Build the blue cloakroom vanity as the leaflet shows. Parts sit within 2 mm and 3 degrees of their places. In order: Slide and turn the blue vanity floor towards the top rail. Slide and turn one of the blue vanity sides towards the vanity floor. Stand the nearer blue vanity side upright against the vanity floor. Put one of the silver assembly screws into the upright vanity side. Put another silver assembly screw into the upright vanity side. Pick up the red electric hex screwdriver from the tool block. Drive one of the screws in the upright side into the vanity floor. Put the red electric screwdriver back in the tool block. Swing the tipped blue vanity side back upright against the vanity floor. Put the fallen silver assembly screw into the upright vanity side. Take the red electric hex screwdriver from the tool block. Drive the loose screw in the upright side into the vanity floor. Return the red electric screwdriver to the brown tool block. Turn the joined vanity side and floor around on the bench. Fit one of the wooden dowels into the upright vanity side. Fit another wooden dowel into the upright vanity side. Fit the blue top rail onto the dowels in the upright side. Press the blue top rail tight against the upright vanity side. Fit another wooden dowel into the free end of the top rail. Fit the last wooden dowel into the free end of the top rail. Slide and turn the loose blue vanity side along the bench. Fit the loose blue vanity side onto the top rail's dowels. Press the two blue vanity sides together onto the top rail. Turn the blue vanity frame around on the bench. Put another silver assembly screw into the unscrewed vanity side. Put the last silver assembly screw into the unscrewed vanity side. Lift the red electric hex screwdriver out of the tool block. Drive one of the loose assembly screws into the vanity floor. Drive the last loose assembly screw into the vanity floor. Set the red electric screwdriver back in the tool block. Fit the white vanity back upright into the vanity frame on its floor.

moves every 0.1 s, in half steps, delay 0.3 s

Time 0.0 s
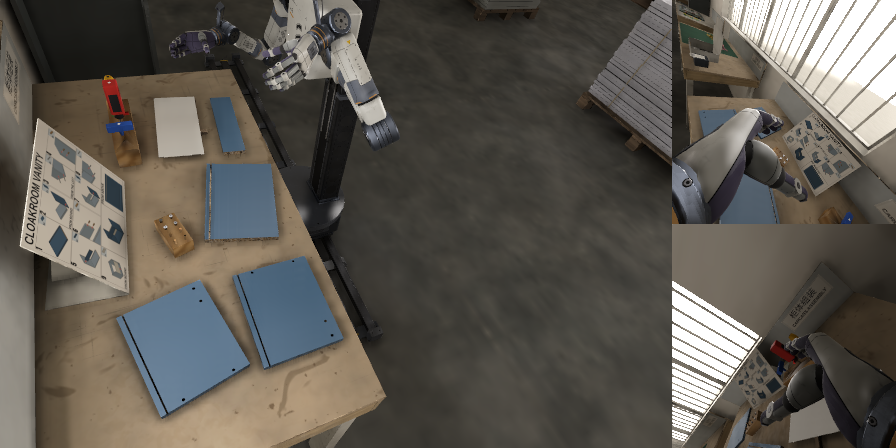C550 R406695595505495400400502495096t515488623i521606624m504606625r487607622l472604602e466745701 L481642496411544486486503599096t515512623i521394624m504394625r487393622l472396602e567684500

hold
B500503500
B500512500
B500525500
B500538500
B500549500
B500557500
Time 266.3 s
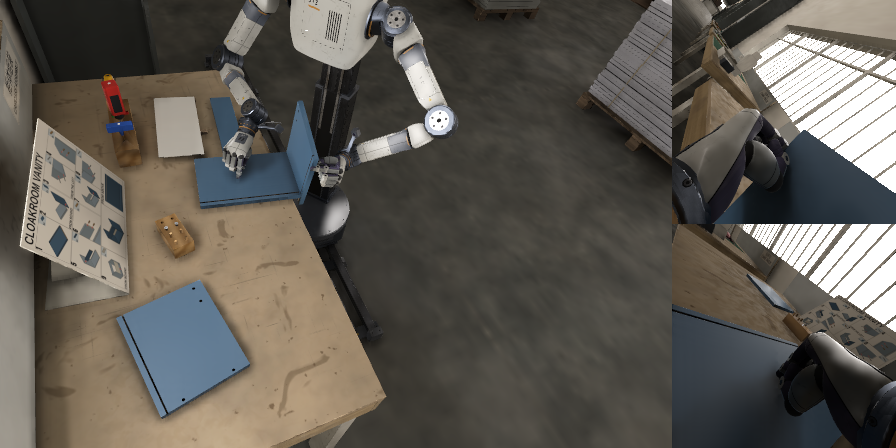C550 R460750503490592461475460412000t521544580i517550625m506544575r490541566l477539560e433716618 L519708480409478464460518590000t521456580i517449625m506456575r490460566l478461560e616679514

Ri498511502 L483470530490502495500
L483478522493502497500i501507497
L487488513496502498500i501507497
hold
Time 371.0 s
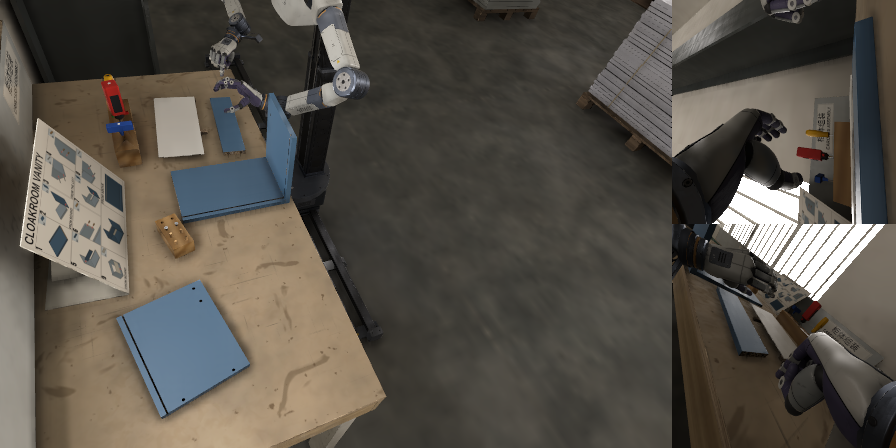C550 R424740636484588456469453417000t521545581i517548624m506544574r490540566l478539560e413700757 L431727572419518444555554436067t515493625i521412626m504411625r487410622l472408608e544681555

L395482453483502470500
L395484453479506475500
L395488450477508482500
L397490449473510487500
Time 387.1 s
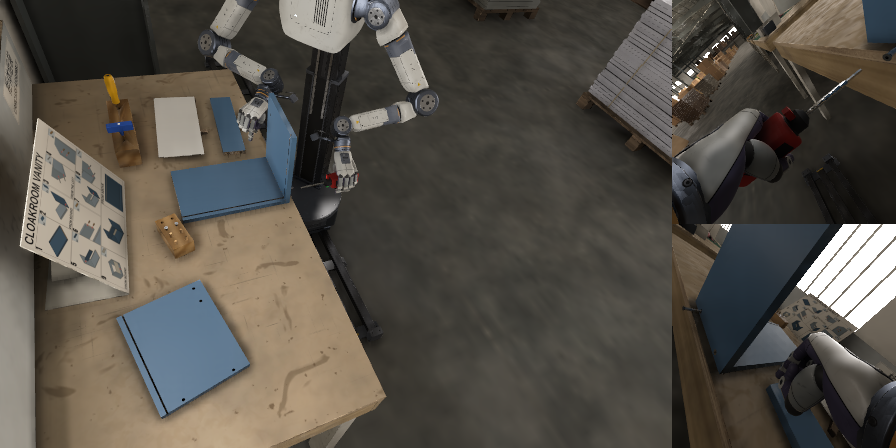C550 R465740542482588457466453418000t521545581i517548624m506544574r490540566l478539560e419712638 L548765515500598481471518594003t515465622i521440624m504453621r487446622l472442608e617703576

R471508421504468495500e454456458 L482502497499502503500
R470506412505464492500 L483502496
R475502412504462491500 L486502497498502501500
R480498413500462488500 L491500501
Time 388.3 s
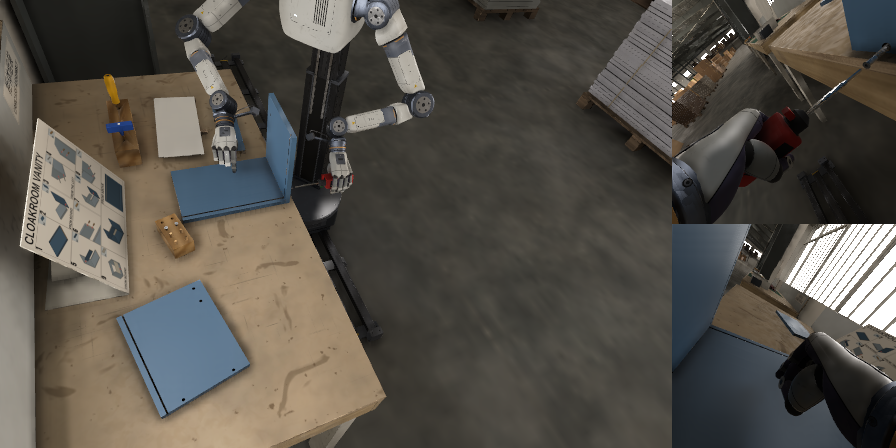C550 R456741495518588456512454412000t521545581i517548624m506544574r490540566l478539560e409687605 L543766514498598480473518594003t515465622i521440624m504453621r487446622l472442608e614705576

R501534468501506509500
R499534491
R500530500
R499528506
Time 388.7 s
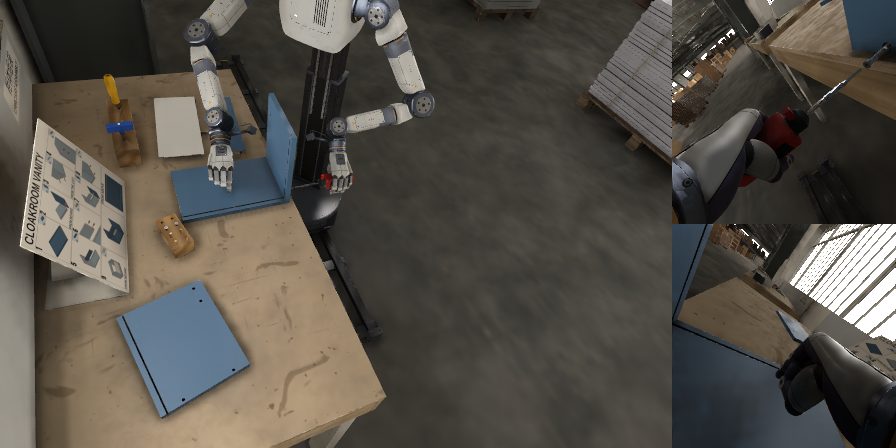C550 R455746478508590456515456412000t521545581i517548624m506544574r490540566l478539560e421685593 L543766514498598480473518595003t515465622i521440624m504453621r487446622l472442608e614705576

R502526506i499503501
R502534506
R500542504i499502501
R499546503
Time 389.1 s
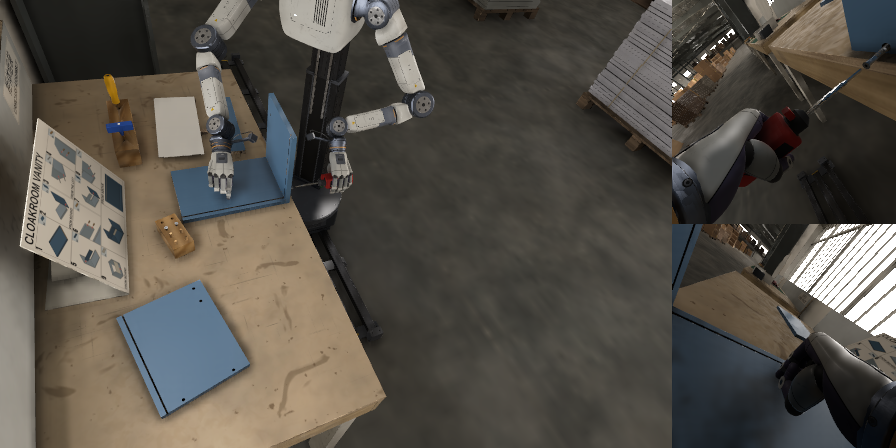C550 R455750478508589456515455412000t521545581i517549625m506544574r490540566l478539560e424688593 L543766514498598480473519594003t515465622i521440624m504453621r487446622l472442608e614705576

R499548503i500499500
Ri501495498
R499546498i501493498
Ri502491497
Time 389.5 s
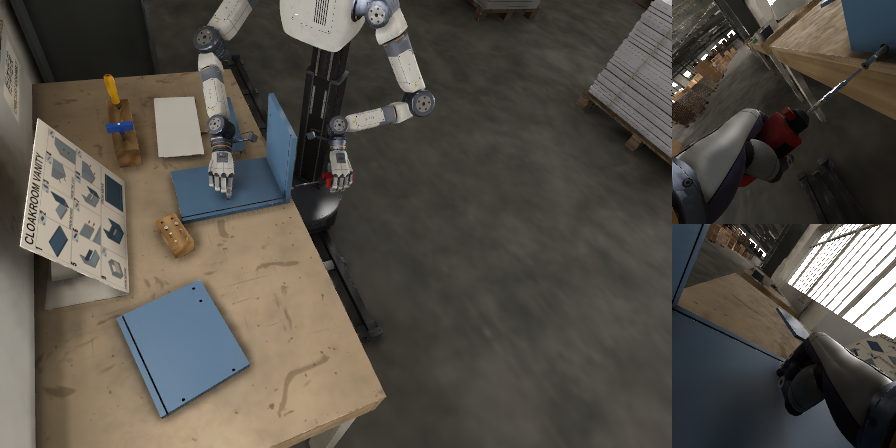C550 R455750479508588454515453413000t521545581i516553626m506544574r490540566l478539560e425690594 L543765515498598480473519594003t515465622i521440624m504453621r487446622l472442608e614705576

Ri502490497
Ri501492498
Ri501492497
Ri502491497
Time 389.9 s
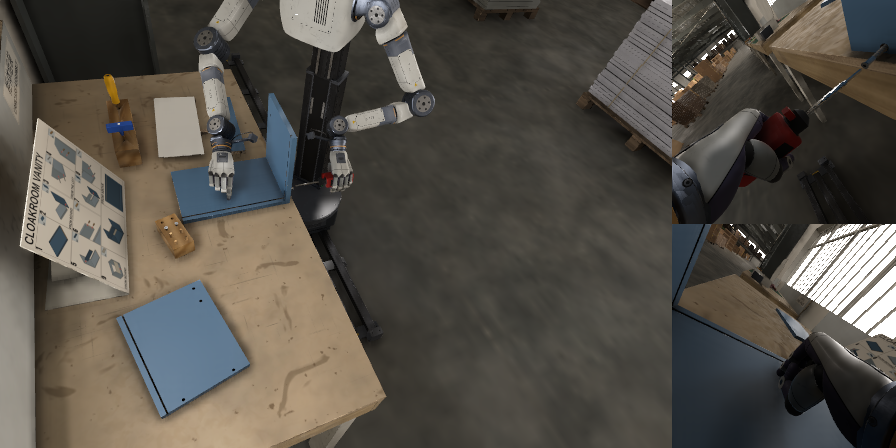C550 R455750479508588453515453413000t521545581i517552626m506544574r490540566l478539560e425690594 L543766515498598480473519594003t515465622i521440624m504453621r487446622l472442608e614705576

L498504489
L497504488
Ri501492497 L497504488
hold
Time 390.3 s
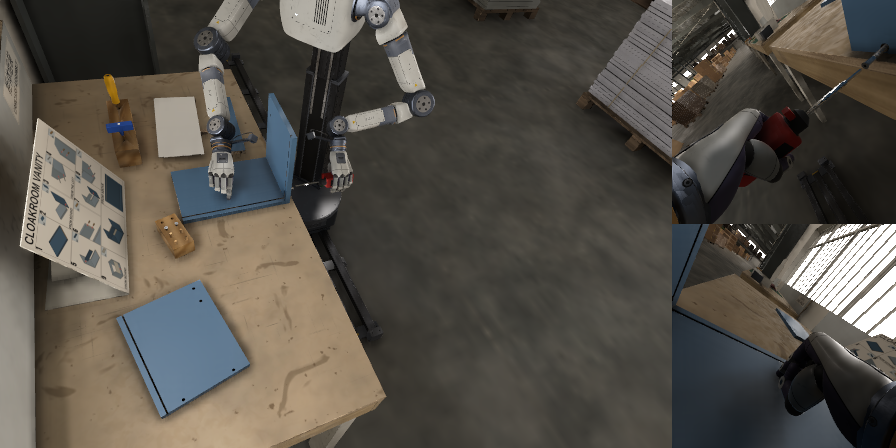C550 R455750478508588454515453413000t521545581i517550625m506544574r490540566l478539560e425690594 L543766515498598480473519594003t515465622i521440624m504453621r487446622l472442608e614705576

Ri501491497
hold
hold
Ri502490497 L497502492
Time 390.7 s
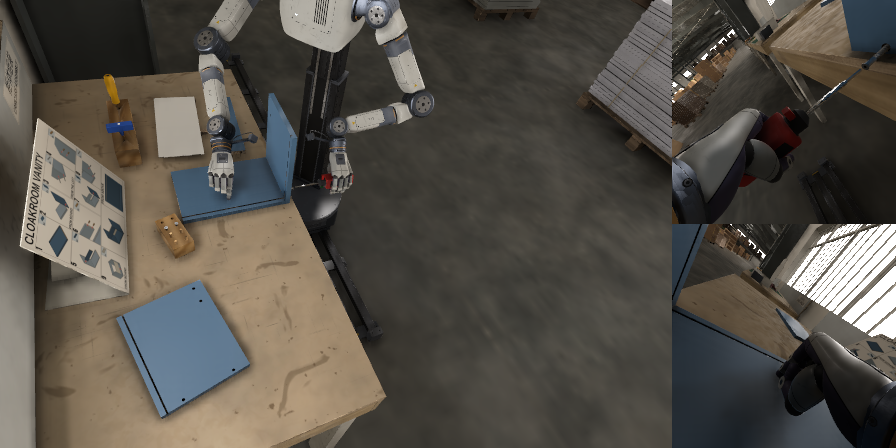C550 R455750478508588454515453413000t521544581i517550625m506544574r490540566l478539560e425690594 L543766514498598480473519594003t515465622i521440624m504453621r487446622l472442608e613705576

L495504489
Ri502489496 L491504486
Ri502487495 L491504486
L493504488
Ri503486495 L494502490
Ri503485494 L492502491
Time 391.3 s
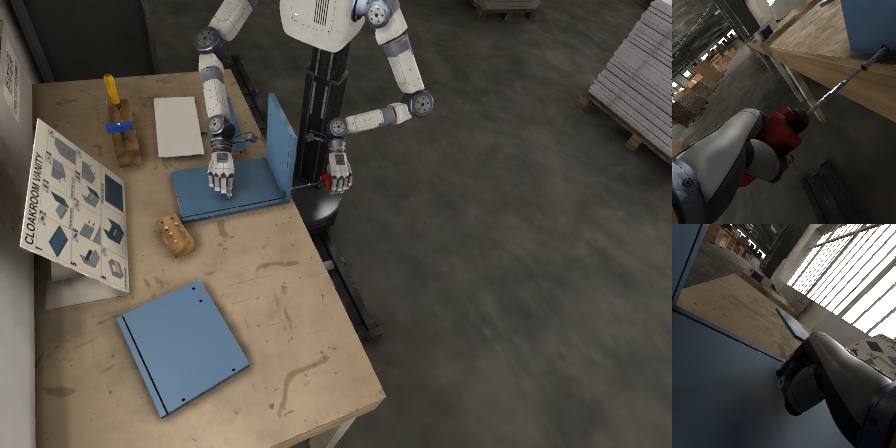C550 R455750478508588454515453413000t521544581i517551625m506544574r490540566l478539560e425690594 L542766513497598480473519594003t515465622i521440624m504453621r487446622l472442608e612706576

R500548504 L492502491
L493502493
Ri496489495 L491500494
Ri496489495 L491500494
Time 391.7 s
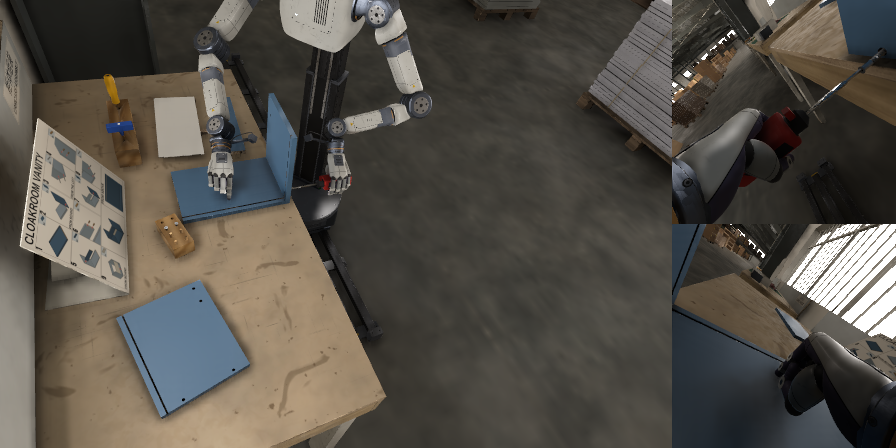C550 R454750478508588453514453413000t521544581i522549625m506544574r490540566l478539560e425690594 L541766512498598480473519594003t515465622i521440624m504453621r487446622l472442608e611706575

hold
R490550504508502505500
hold
Ri502489495
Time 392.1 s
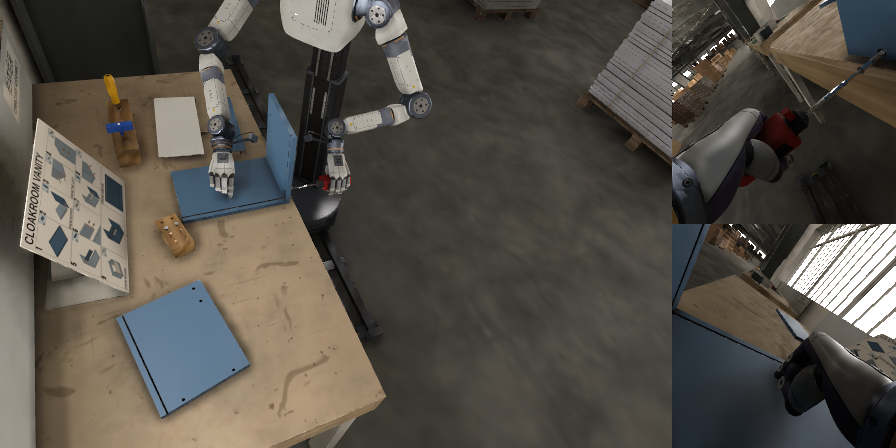C550 R457750478509588454515453413000t521544580i518548624m506544574r490540566l478539560e425690594 L541766512497598480473519594003t515465622i521440624m504453621r487446622l472442608e611707575

Ll502503500
L493500493
hold
Ri501487494 L496500493
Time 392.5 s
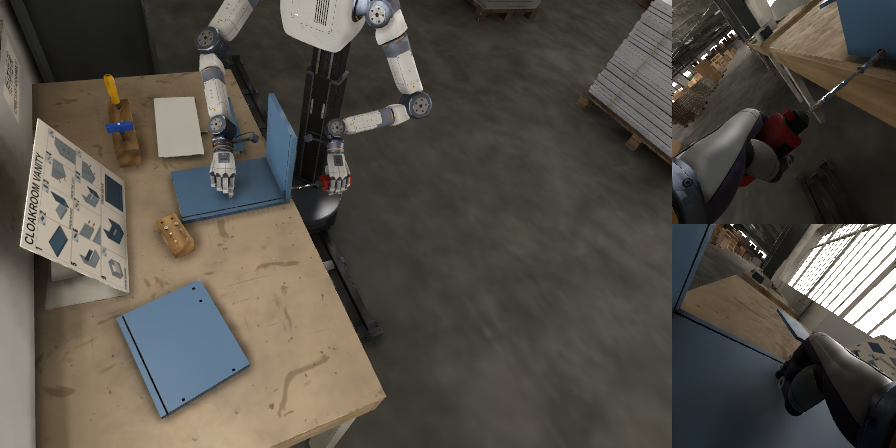C550 R456750478509588454515453413000t521544580i518548625m506544574r490540566l478539560e425690594 L541766512497598480473519594003t515465622i521440624m504453621r487446622l472442608e611707575

L497500495
Ri501487494
L497504495
hold
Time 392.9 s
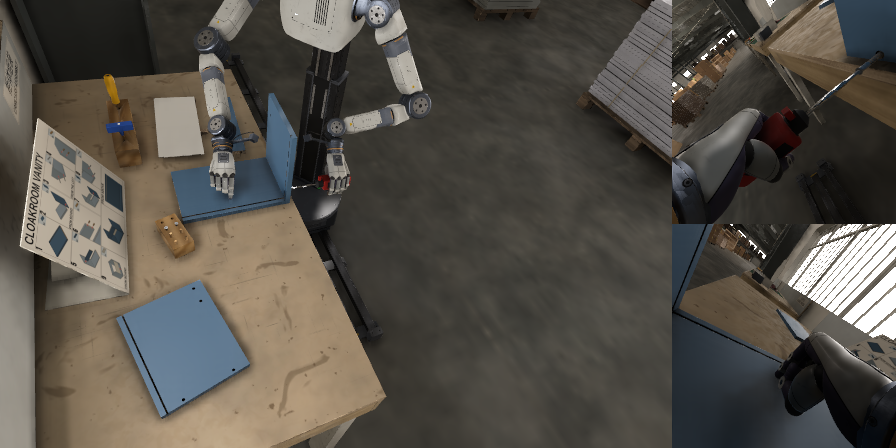C550 R456750478509588454515453413000t521544580i519548625m506544574r490540566l478539560e425690594 L540766512497598480473519594003t515465622i521440624m504453621r487446622l472441609e611707575

Ri502488495 L497506495
hold
hold
L497504492
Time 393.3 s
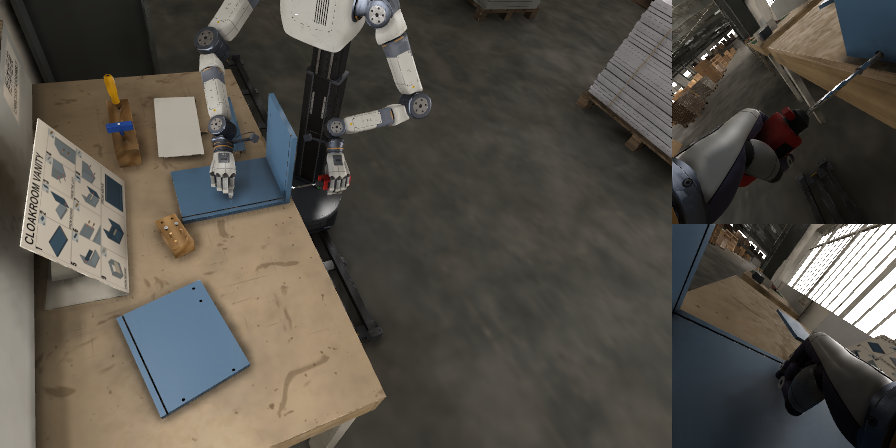C550 R457750478509588454515453413000t521544580i517547624m506544574r490540566l478539560e425690594 L540766512497598480473519594003t515465622i521440624m504453621r487446622l472442609e610707575

Ri498489495 Lt501477491l501504499
L497504492
L497502492
L499502491
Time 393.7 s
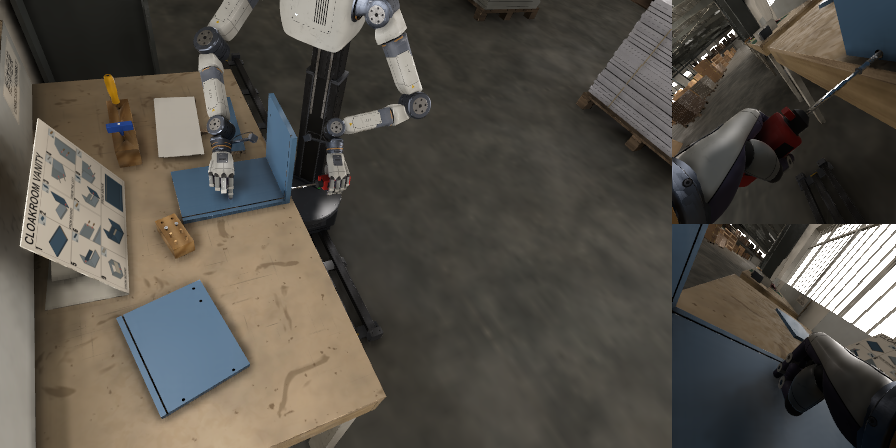C550 R456750478509588454514453413000t521544580i522547625m506544574r490540566l478539560e425690594 L540766512497598480473519594003t515465622i521440624m504453621r487446622l472442609e610707575

hold
L497500492
hold
hold
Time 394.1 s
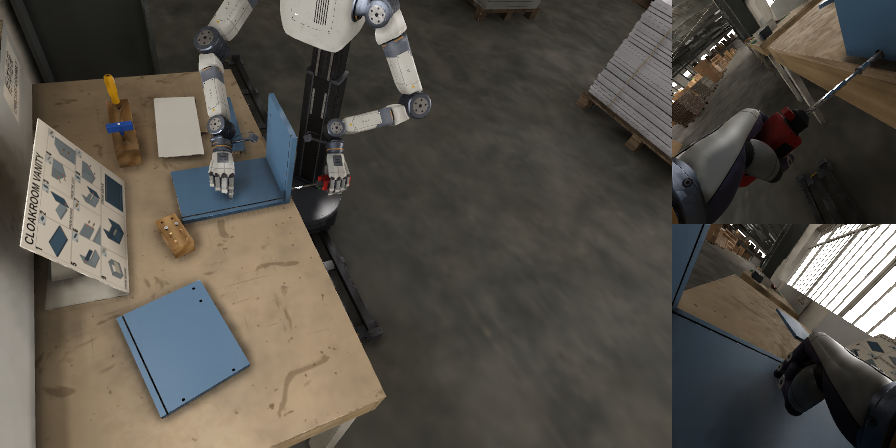C550 R456750478509588454514453413000t521544580i521548625m506544574r490540566l478539560e425690594 L540766512497598480473519594003t515465622i521440624m504453621r487446622l472442608e611707575

L497500495
Ll502505499
L497502495
L496504493
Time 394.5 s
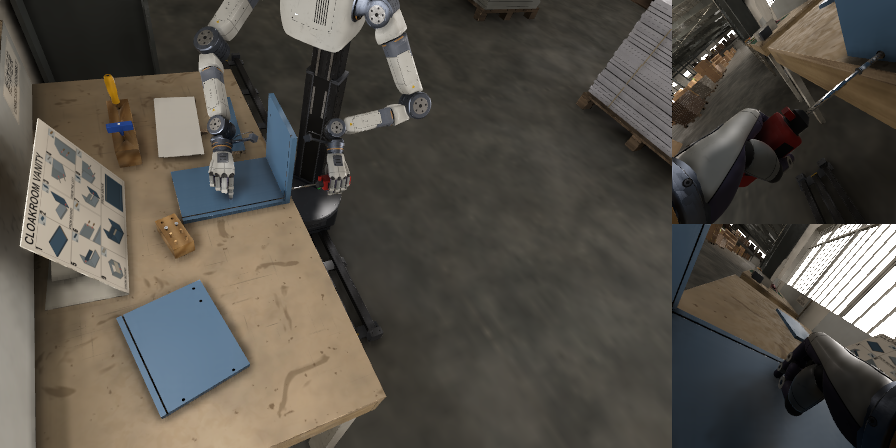C550 R456750478509588454514453413000t521544580i521548625m506544574r490540566l478539560e425690594 L540766512497598480473519594003t515465622i521440624m504453621r487446622l472442608e611707575

L496506493
hold
hold
Ri498489495
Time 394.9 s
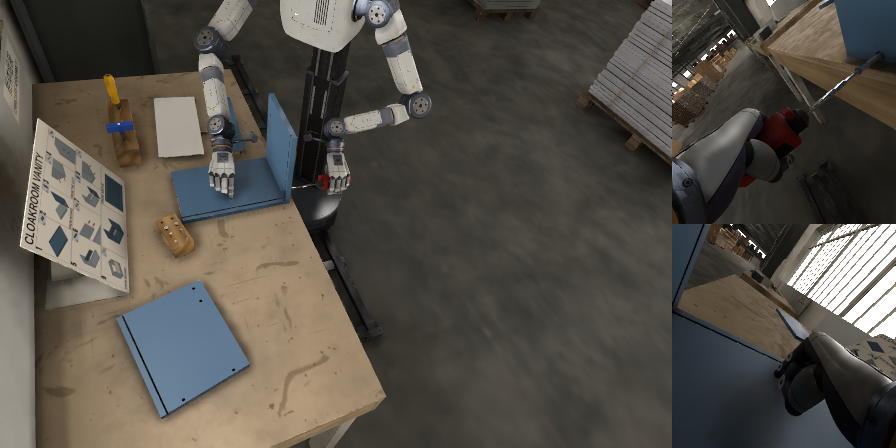C550 R456750478509588454514453413000t521544580i521548625m506544574r490540566l478539560e425690594 L540766512497598480473519594003t515465622i521440624m504453621r487446622l472443608e610707575

hold
hold
hold
hold
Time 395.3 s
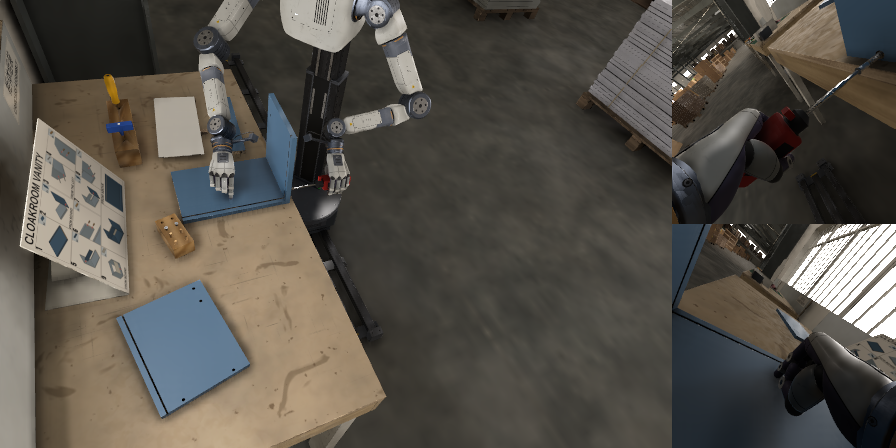C550 R457750478509588454515453413000t521544580i517547624m506544574r490540566l478539560e425690594 L540766512497598480473519594003t515465622i521440624m504453621r487446622l472443608e610707575

R488550503 L493504493
L492502491
R489550505 L489502490
R490550504i501490496 L485502488
L484502489
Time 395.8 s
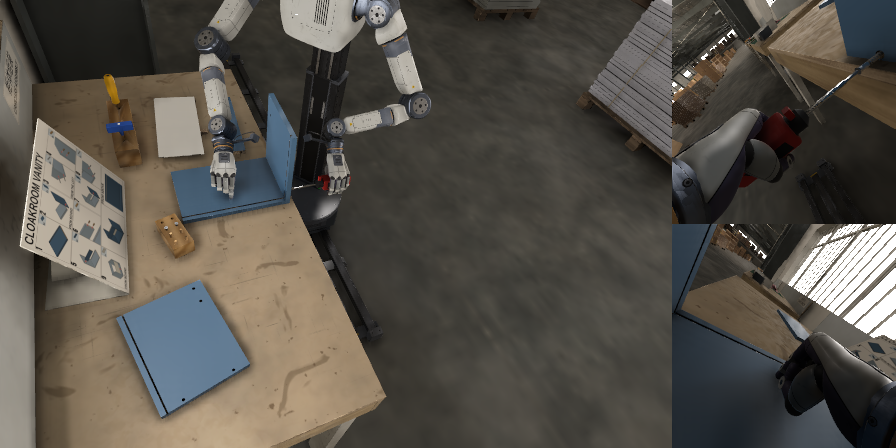C550 R457750478509588454515453413000t521544580i517547624m506544574r490540566l478539560e425690594 L540766512497598480473519594003t515465622i521440624m504453621r487446622l472443608e610707575

R492550503 L483500487502502499500
Ri501491496 L483500487
L483500487
Ri501490496 L483500487
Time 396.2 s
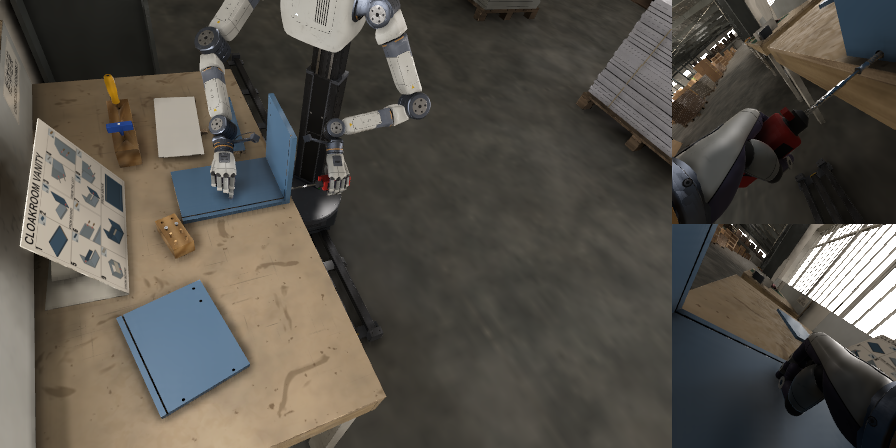C550 R457750479508588454515453413000t521544580i517548624m506544574r490540566l478539560e425690594 L540766512497598480473519594003t514465622i520441624m504453621r487446622l471443609e610707575

L483498487i500510497l504505498
L483498487
hold
L483500487
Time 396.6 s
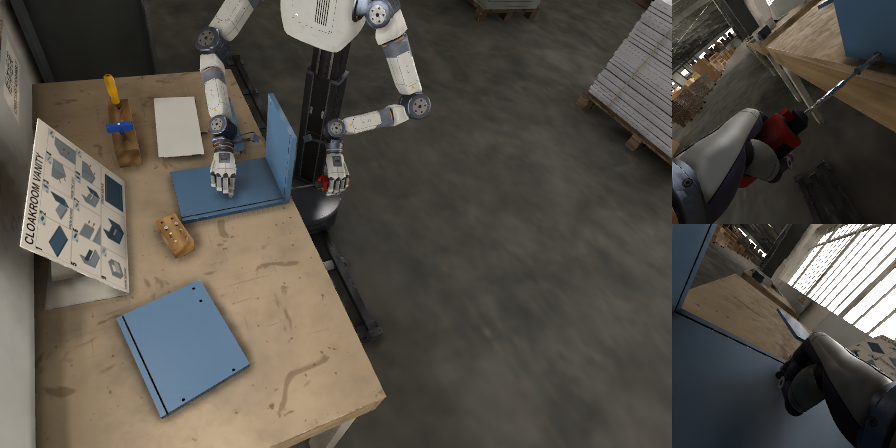C550 R457750478508588454515453413000t521544580i517547624m506544574r490540566l478539560e425690594 L539767511496598480473518595003t514465622i520441624m504453621r487446622l471443608e610707575

hold
Ri501491496 Ll503503499
hold
hold
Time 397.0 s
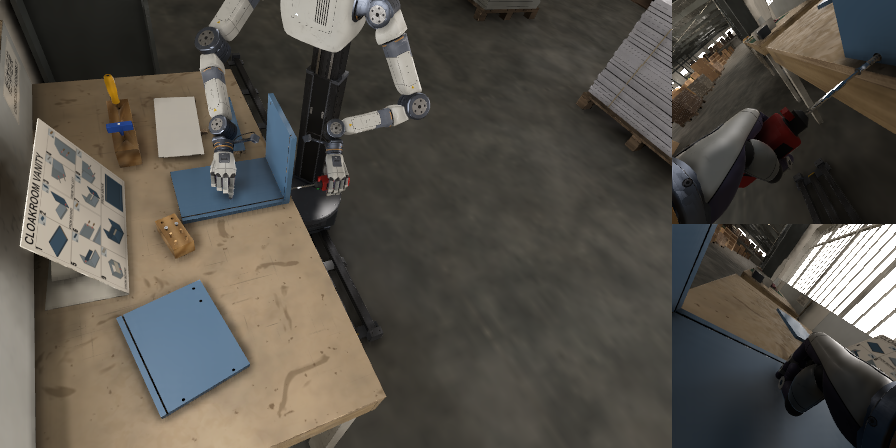C550 R457750478508588454515453413000t521544580i517547624m506544574r490540566l478539560e425690594 L539767511496598480473518595003t514465622i520441624m504453621r487446622l472443608e609707575

hold
L485498491
hold
L484498489
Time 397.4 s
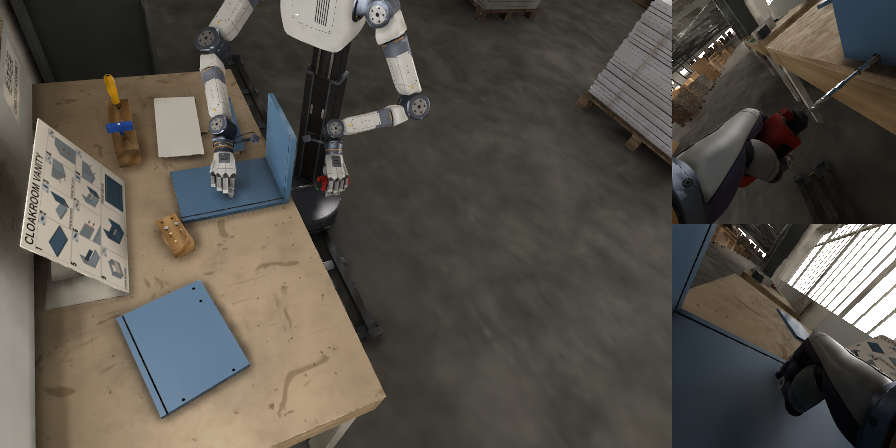C550 R457750478508588454515453413000t521544580i517547624m506544574r490540566l478539560e425690594 L539767511496598481473518595003t514465622i520441624m504453621r487446622l472443608e609708575

Ri501492496
L484498489
Ri500493497 L482498490
Ri501491496 L483500487
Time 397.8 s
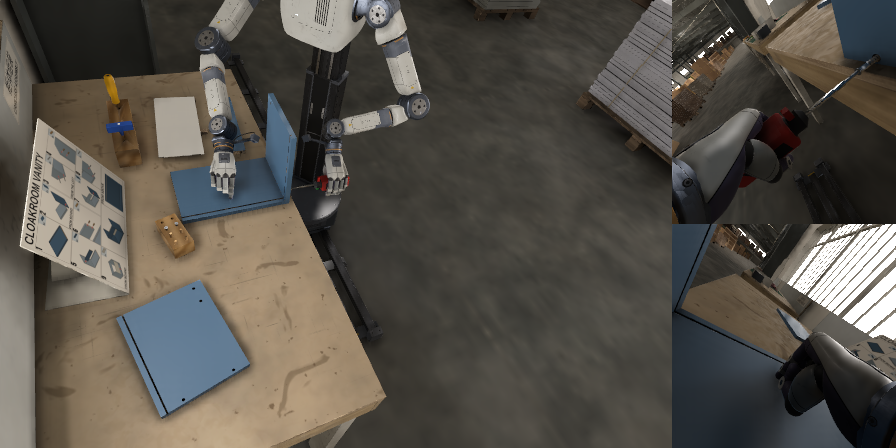C550 R457750478508588454515453413000t521544580i517547624m506544574r490540566l478539560e425690594 L539766511496598481473517595003t514465622i520441624m504453621r487446622l472443608e609708575

Ri501490495 L483500487
Ri502489495 L481500488
Ri501489495
R495550503i501490496 L481500488
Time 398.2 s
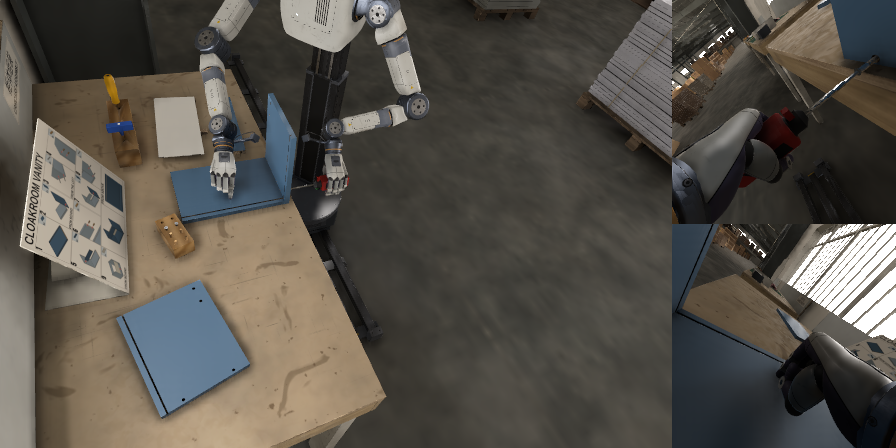C550 R457750479508588454515453413000t521544580i517550625m506544574r490540566l478539560e425690594 L538766511496598481473518595003t514465622i520440624m504453621r487446622l472443608e608708575

Ri501489496 Lt505473488i500513495l501498501
hold
hold
Lt504475490i500512497l502502499
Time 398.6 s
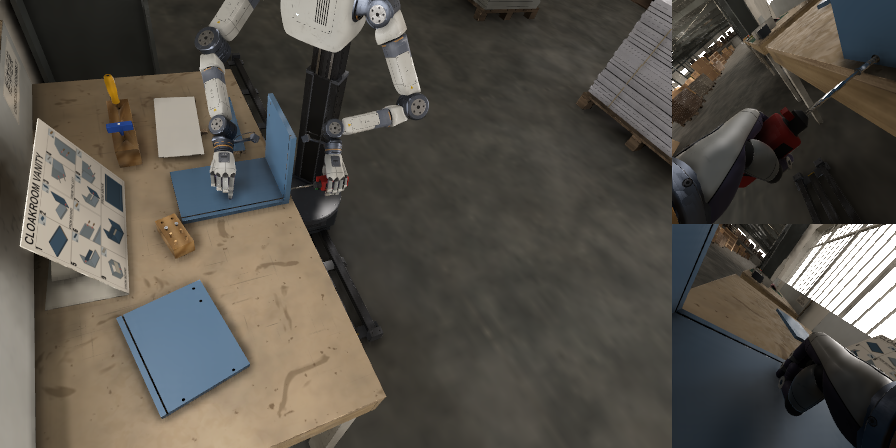C550 R456750479508588454515453413000t521544580i517550625m506544574r490540566l478539560e425690594 L538766511496598481472517595003t514465622i520441624m504453621r487446622l472443608e608708575

Ri502488495
hold
L484498489
Ri502487495
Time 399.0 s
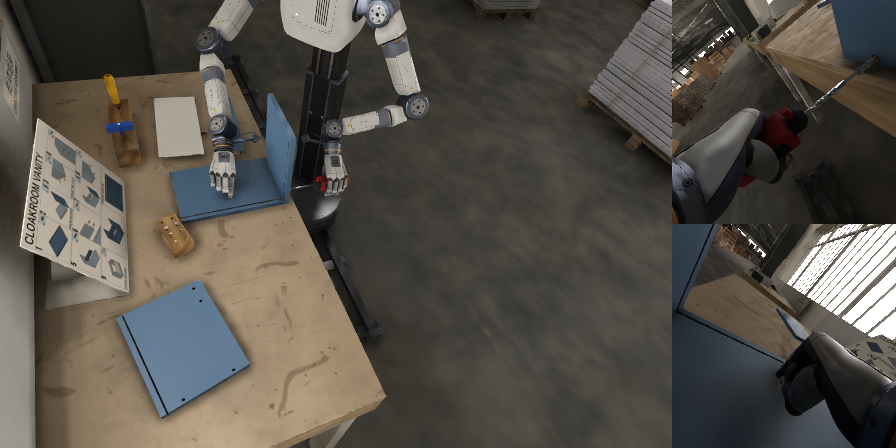C550 R456750479508588454515453413000t521544580i517550625m506544574r490540566l478539560e425690594 L538766511496598481472517595002t514464621i520441623m504453621r487446622l471440609e608708575

hold
Ri502487495 L482498490
hold
Ri502487495
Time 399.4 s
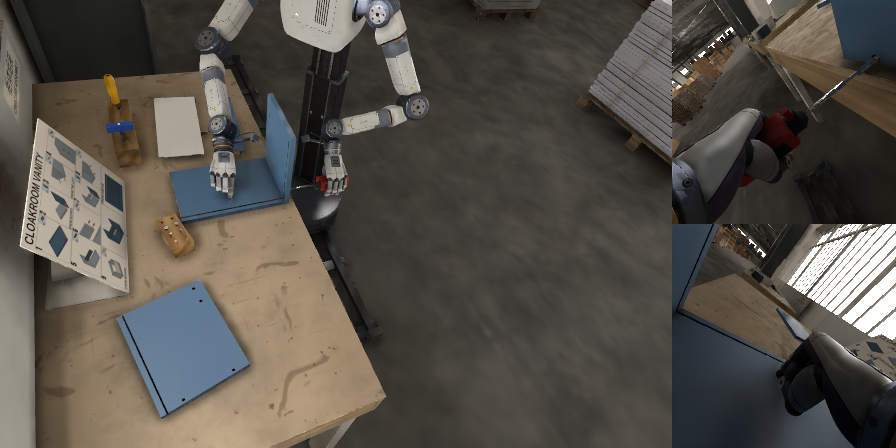C550 R456750479508588454515453413000t521544580i517549625m506544574r490540566l478539560e425691594 L538766511496598481472517595002t514464621i520440624m504453621r487446622l472441608e608708575

hold
L482498490
hold
hold
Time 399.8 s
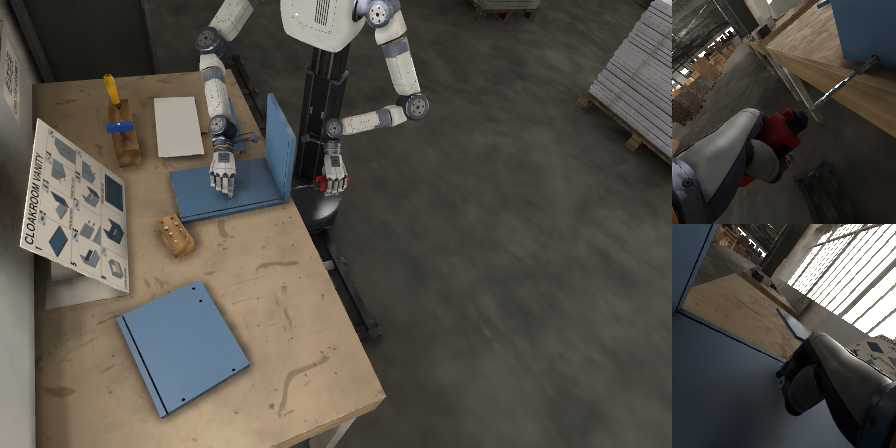C550 R456750479508588454515453413000t521544580i517549625m506544574r490540566l478539560e425690594 L538766511496598481472517595002t514464621i520440624m504453621r487446622l472441608e608708575

hold
hold
hold
L482498490
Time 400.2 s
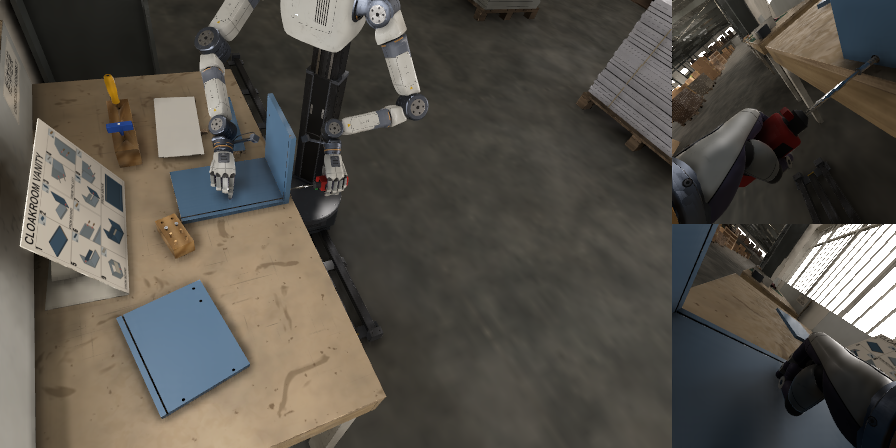C550 R456750478508588454515453413000t521544580i517548625m506544574r490540566l478539560e425690594 L538766511496598481472517595002t514464621i520440624m504453621r487446622l472441608e608708575

hold
hold
Lt504474489i500514495l501500501
hold
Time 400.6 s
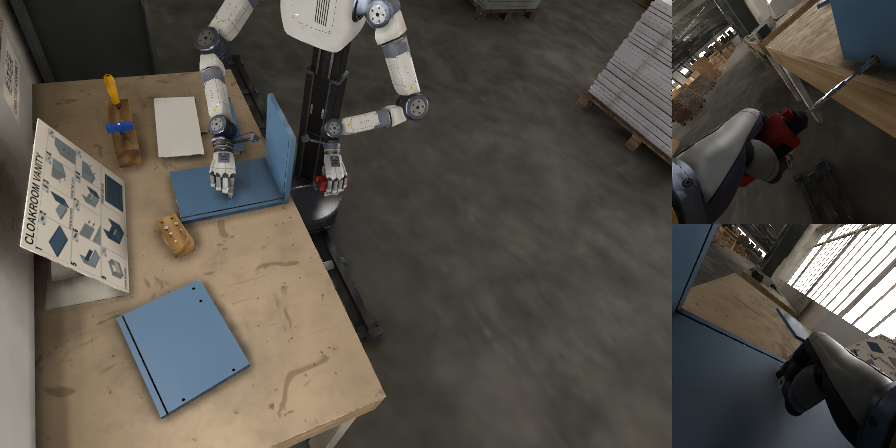C550 R456750478508588454515453413000t521544580i517548625m506544574r490540566l478539560e425690594 L538766511496598481472517595002t514464621i520440624m504453621r487446622l472441608e608708575

L482496490
Li500512496l502503499
hold
Ri502488494
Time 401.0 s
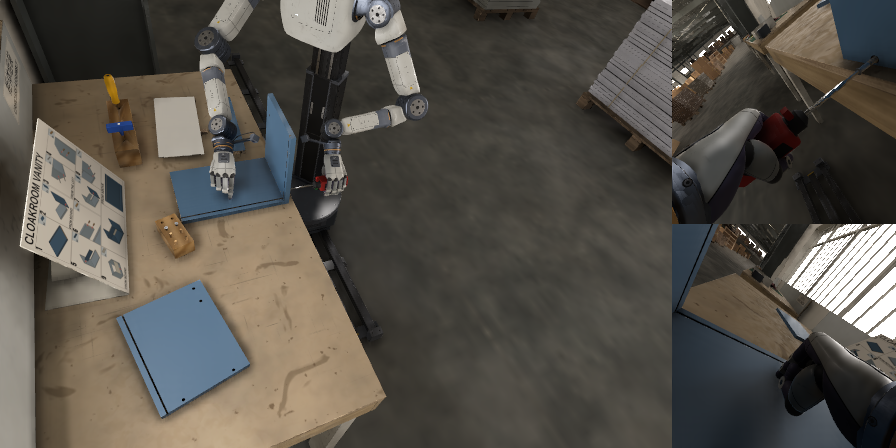C550 R456750478508588454515453413000t521544580i517548625m506544574r490540566l478539560e425690594 L537766511496598481472517595002t514464621i521441623m504453621r487446622l471439609e608708575

hold
hold
Ri503485493
Ri503486494
hold
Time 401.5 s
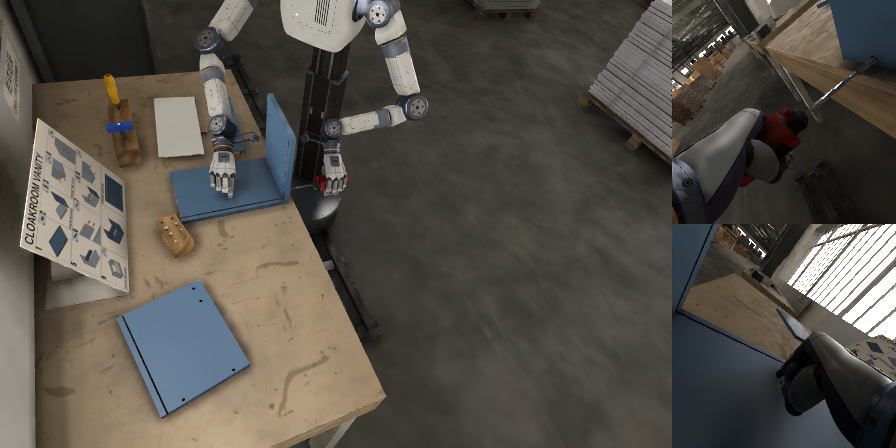C550 R456750478508588454515453413000t521544580i517550625m506544574r490540566l478539560e425690594 L537766511496598481472517595002t514464621i521441623m504453621r487446622l472441609e608708575

Ri503486494
Ri503485494
Ri503484493
Ri503485493
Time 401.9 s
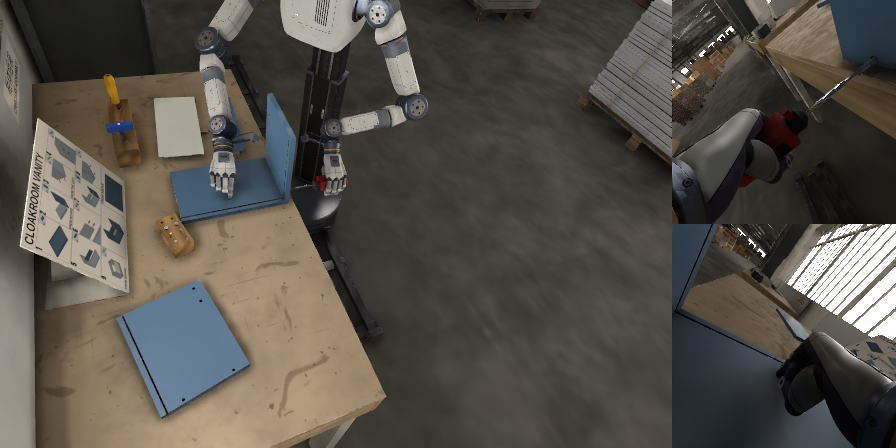C550 R456750478508588454514453413000t521544580i517549625m506544574r490540566l478539560e425690594 L537766511496598481472517595002t514464621i521441623m504453621r487446622l472441609e608708575

Ri503485494
Ri503485493
hold
hold
